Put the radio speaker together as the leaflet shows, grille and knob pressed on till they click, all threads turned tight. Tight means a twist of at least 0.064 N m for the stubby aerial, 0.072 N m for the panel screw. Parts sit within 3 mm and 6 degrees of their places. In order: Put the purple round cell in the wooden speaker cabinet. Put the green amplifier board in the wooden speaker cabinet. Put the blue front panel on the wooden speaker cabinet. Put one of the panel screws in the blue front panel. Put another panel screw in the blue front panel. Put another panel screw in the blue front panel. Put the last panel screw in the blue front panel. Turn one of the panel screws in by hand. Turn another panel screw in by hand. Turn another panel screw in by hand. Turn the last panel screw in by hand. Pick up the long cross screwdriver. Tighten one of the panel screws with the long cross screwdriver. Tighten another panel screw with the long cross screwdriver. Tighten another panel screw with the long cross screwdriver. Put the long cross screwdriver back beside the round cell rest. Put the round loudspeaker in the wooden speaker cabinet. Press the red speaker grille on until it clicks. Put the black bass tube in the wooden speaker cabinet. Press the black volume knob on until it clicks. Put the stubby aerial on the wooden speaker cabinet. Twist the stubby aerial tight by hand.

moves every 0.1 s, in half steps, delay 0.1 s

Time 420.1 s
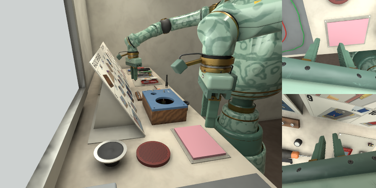C521 R487569492501600500444500583018e539494538 L541554341500600501517499599044e604481310

hold
L501498502
B500503499
B501512497
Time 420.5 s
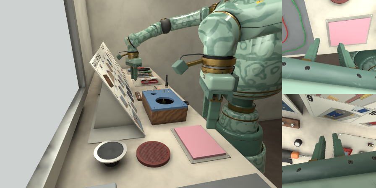C521 R487569492500600500444500583018e539494538 L541554341500600500517500598044e604481310

R502498499500498500500 B501525493
B502536490
R501498493500500500500 B502544487
B503547486
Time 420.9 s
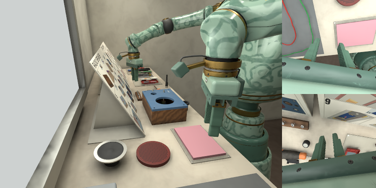C521 R489568484500600500445500584018e541494530 L539554331500600500519500598044e602481301

B503547486
B503542488
B502534490
B501523493
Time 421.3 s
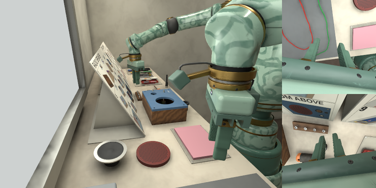C521 R491569469500600500449500586018e545494514 L535554315500600501523499597044e597481283

B500510497
hold
hold
hold
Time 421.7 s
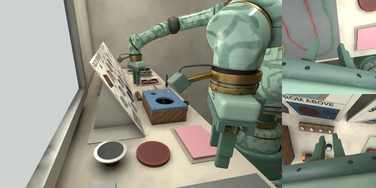C521 R491569467500600500450500587018e547494509 L534554312500600500524499597044e596481277

hold
R502498499
hold
hold
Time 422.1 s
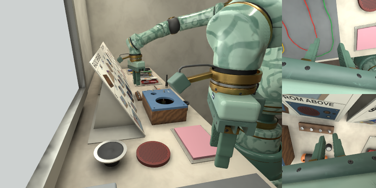C521 R491569467500600500450500587018e547494509 L534554312500600500524499597044e596481277

hold
hold
R501524502
R501548502
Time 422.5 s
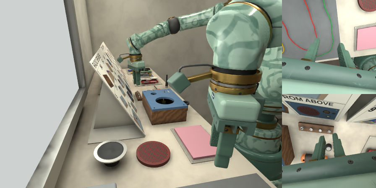C521 R491569467500600500450500587018e547494509 L534554312500600500524499597044e596481277

R502552499
R502540499
R502522499
hold
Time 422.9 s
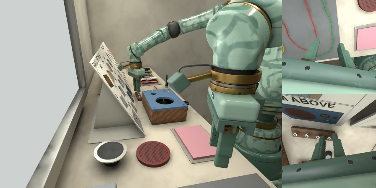C521 R491579467501600500450500587018e547500507 L534554312500600500524499597044e596481277

hold
hold
R501498502500500500482
hold
hold
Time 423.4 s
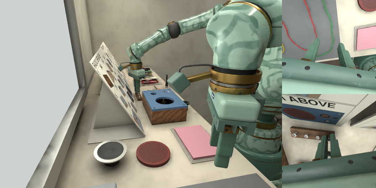C521 R491579467501600500450500586008e547500507 L534554312500600500524499597044e596481277

hold
R500482500
R501452497
R506432478
R515430446
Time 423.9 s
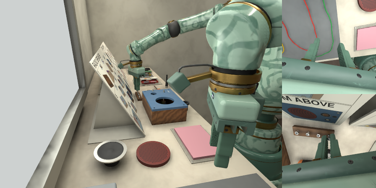C521 R491575467500600500450500587008e547498508 L534554312500600500524499597044e596481277

R519440421
R521456405
R525468399500500500500
R527474398
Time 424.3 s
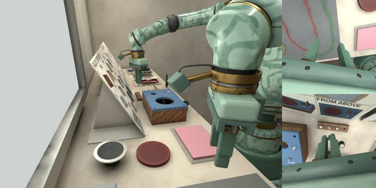C521 R495562451500600500450500587008e543491503 L534554312500600500524499597044e596481277

R524478397
R524482397
R526484396e483484423
R526484394
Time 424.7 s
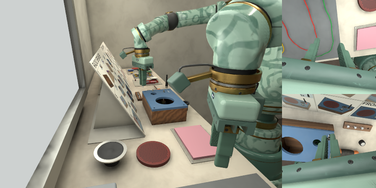C521 R501557426500600500450500587008e537488484 L534554312500600500524500597044e595481277

R524486395
R524488395
R525494399
R525500403
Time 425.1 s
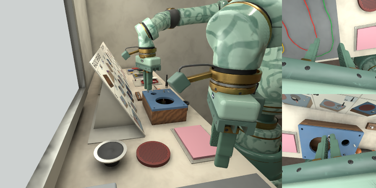C521 R505554405500600500450500587008e537487469 L534554312500600500524500597044e596481277

R519512425
R511528459
R503530486
hold
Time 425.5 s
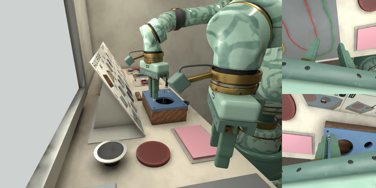C521 R509558389500600500450500587008e539490453 L534554312500600500524499597044e596481277

hold
hold
R504508500
R505518502
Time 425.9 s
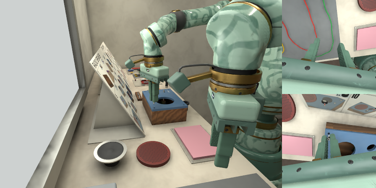C521 R509559389500600500450500587008e539491453 L534554312500600500524499597044e596481277

R504518500
R500512500
R500510500
R501508502
